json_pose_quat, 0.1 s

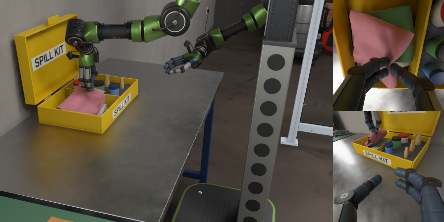R 313 -10 134, 73 58 -37, 62 -78 0, 23, tips 0 -20 146, 12 19 147, -12 20 147. L 556 268 128, 0 0 -100, -6 -100 0, 0, tips 0 11 147, 12 -6 148, -12 -6 147. Base. Camera -96 1570 713, 23 -87 -43, -96 -27 4
{"right": {"position": [0.313, -0.010, 0.134], "rotation": [0.184, -0.782, -0.272, -0.529], "gripper": 0.023, "thumb": [0.000, -0.020, 0.146], "index": [0.012, 0.019, 0.147], "middle": [-0.012, 0.020, 0.147]}, "left": {"position": [0.556, 0.268, 0.128], "rotation": [0.000, 1.000, -0.029, 0.000], "gripper": 0.000, "thumb": [0.000, 0.011, 0.147], "index": [0.012, -0.006, 0.148], "middle": [-0.012, -0.006, 0.147]}, "base": [0.000, 0.000, 0.000]}

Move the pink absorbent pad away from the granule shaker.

{"right": {"thumb": [0.000, -0.021, 0.146], "index": [0.012, 0.020, 0.147], "middle": [-0.012, 0.019, 0.147]}, "left": {"position": [0.559, 0.279, 0.152], "rotation": [0.000, 1.000, -0.022, 0.000], "thumb": [0.000, -0.006, 0.138], "index": [0.012, 0.008, 0.141], "middle": [-0.012, 0.006, 0.142]}}
